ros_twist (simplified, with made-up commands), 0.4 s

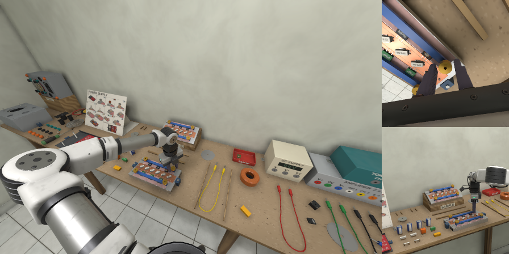R 687 -36 58, 0 0 -100, 37 -93 0, 32. Base. Camera 255 -22 637, 78 -21 -59, -25 -97 0

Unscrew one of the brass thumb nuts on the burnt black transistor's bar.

twist: {linear: {x: 0.001, y: -0.001, z: 0.000}, angular: {x: 0.00, y: 0.00, z: -1.95}}
gripper: {position: 0.032}
cmd_vel: {linear: {x: 0.000, y: 0.000}, angular: {z: 0.000}}
